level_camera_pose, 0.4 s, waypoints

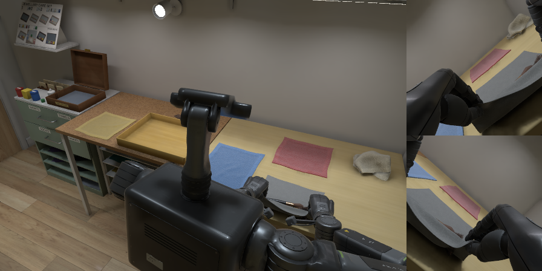R 392 783 716, 16 86 49, 21 -52 83, 0, tips 15 38 125, 22 49 125, 4 47 126, -13 47 122, -28 49 109. L 226 783 796, 29 86 43, -52 51 -68, 0, tips 15 -38 125, 21 -50 125, 4 -46 126, -13 -47 122, -28 -49 109. Base. Camera 1602, 0 54 84, 100 1 0
R598696429516586549521448583000t500500500i500500500m500500500r500500500l500500500 L557696449529586543448551432000t500500500i500500500m500500500r500500500l500500500 B500500500

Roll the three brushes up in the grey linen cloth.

R599693432512591539523459588000t500510497i499494498m500497499l501499500 L558693452524591533446541427000t501489497i500507498m500502499r500499500
